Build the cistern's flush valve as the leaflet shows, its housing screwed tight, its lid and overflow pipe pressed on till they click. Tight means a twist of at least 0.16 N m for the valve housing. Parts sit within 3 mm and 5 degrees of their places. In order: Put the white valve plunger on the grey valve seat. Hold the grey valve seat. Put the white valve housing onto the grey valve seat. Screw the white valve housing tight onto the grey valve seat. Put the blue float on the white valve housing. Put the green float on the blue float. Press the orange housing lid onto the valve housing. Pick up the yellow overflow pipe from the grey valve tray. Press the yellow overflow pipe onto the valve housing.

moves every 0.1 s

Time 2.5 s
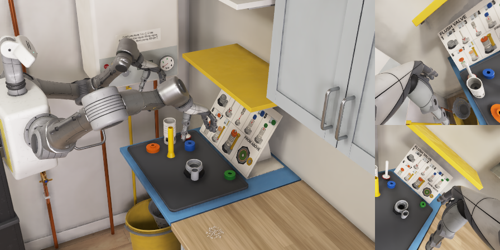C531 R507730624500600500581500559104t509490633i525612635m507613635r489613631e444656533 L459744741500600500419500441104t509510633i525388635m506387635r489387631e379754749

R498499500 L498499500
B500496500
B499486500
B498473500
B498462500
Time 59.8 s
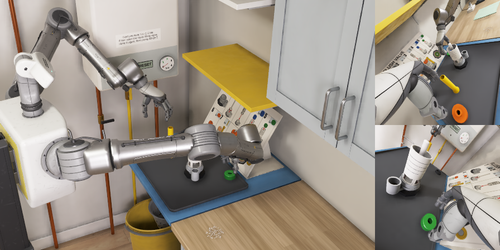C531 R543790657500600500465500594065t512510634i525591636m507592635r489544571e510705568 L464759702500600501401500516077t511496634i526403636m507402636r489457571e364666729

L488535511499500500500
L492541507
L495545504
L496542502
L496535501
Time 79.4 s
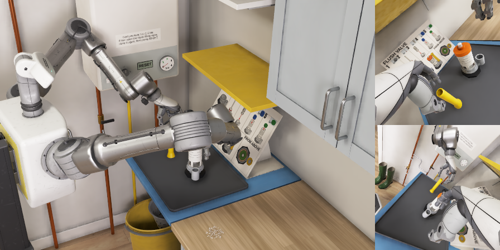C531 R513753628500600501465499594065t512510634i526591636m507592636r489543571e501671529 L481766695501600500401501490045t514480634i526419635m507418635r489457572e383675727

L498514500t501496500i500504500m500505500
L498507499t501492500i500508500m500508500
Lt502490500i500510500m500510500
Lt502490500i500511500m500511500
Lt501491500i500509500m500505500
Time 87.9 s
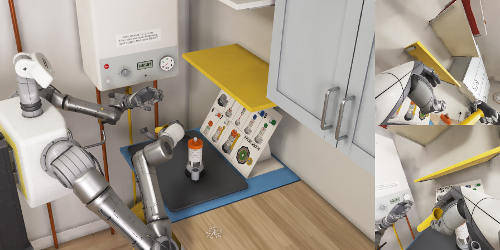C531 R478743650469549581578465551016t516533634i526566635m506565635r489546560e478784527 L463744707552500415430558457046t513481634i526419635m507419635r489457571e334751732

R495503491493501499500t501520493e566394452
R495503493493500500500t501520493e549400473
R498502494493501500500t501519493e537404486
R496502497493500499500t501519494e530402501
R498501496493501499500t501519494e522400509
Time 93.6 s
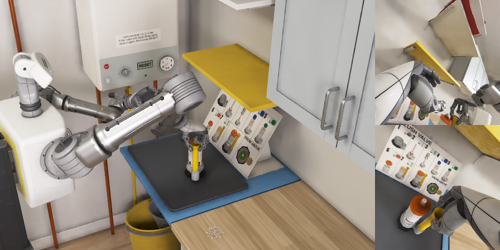C531 R507762649502600503595497532014t516534633i526565634m506564635r489546560e498661567 L463744706552500415430558457046t513481634i526419635m507419635r489457571e334752732

R500512498t500527490
Rt503528490i497487496m500487494
Rt503528489
R500510498t503528489
Rt503528490
Rt503528490
Rt503528490
R500507497t503526491i497488496m499488495
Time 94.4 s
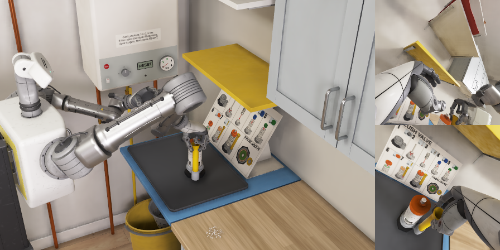C531 R508763649503600503595496532014t516534633i526564635m507563634r489546560e498662567 L463744706552500415430558457046t513481634i526419635m507419635r489457571e335752732

R500503497t502524492i497489497m500489496
R500499498t502523493
R499495498t502522493i498490497m500490496
R499494498t502522493
Rt502522492
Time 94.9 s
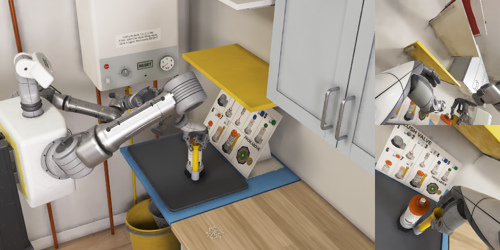C531 R508762649502600503595497532015t516533634i526565635m507564635r489546560e498661566 L463744706552500415430558457046t513481634i526419635m507419635r489457571e334752732

R499496498t502521492
Rt502521493
Rt502521493
Rt502521493
Rt502519494i498490497m500491496
R499500496t501509497i499495498m500495498
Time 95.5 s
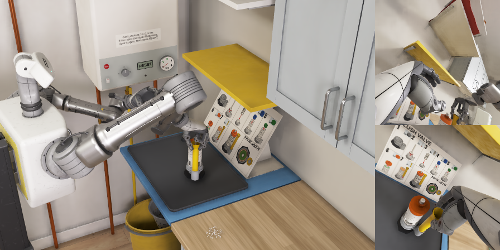C531 R508761649502600503595497532015t516533634i526565636m507564635r489546560e497660566 L463744706552500415430558457046t513481634i526419635m507419635r489457571e334752732

R499502493t500499500i500500499m500499500
R500503492i500501500m500501500
R500502493
Rt500501500i500501501m500502500
R499499498m500501500
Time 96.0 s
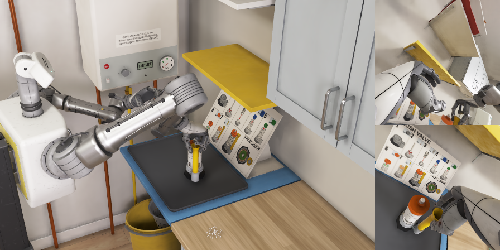C531 R508762646502600503595497532019t515531634i526567636m507566635r489546560e498661564 L463744706552500415430558457046t513481634i526419635m507419635r489457571e334752732

R499491499t500497500i500504500m500504500e496493500
R500480498t499493500i499510499m500509500r500498504e492486496
R500473498t498489499i499514498m500513499r500497507e491483493
R499471498t498486499i499516498m500516499r500498508e491483493
R499468498t498488499i500512499m500514500r500499506e489482492
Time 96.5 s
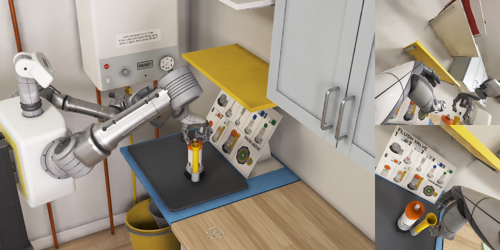C531 R508750646502600503595497532050t513517634i525584634m507582635r489544567e494654561 L463744706552500415430558457046t513481634i526419635m507419635r489457571e334752732

R499463499t498490500i501508501m500510501r500500504e487481491
R499464500t499492500i501507501m500508500r500500503e487482491
R500468499t499491500i500508501m500509500e489485492
R500475498t498490500i500510500m500510500e492489495
R500483499t499492500i500508500m500509500e494493498
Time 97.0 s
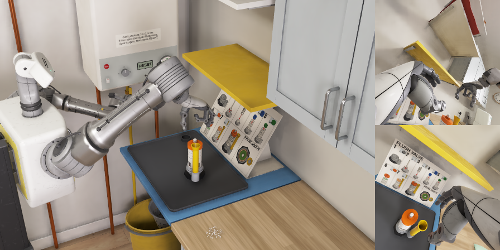C531 R508734646502600503595497532078t511503634i526598635m507597635r489544571e488645555 L463744706552500415430558457046t513481634i526419635m507419635r489457571e334752732

R500490499t499496500i500505500
hold
R499498498
R499499498
hold
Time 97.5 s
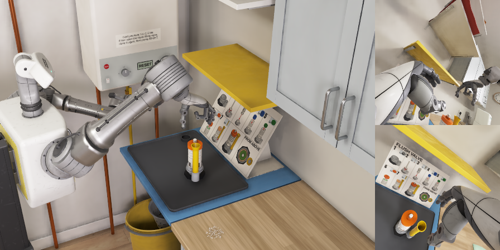C531 R507732646502600503595497532084t510500634i526601635m507601635r489544571e487644554 L463744706552500415430558457046t513481634i526419635m507419635r489457571e334752732

hold
hold
hold
hold
hold
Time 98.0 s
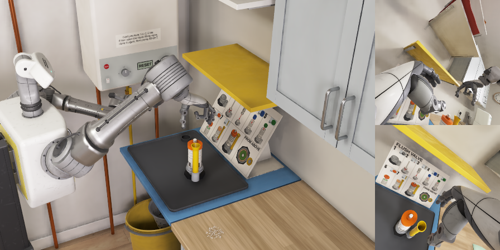C531 R507732646502600503595497532084t510500634i526601635m507601635r489544571e487644555 L463744706552500415430558457046t513481634i526419635m507419635r489457571e334752732

done
